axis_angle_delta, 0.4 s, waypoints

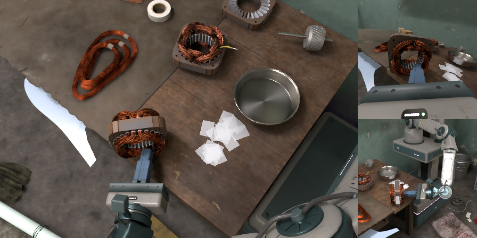R 497 332 47, 51 -85 -16, -81 -53 26, 0. Camera 276 497 782, 27 -34 -90, -78 -62 0

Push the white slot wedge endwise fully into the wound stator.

position: -0.5 0.1 0.1; rotation: -0.04 0.01 1.00 3.8; gripper: 0.3
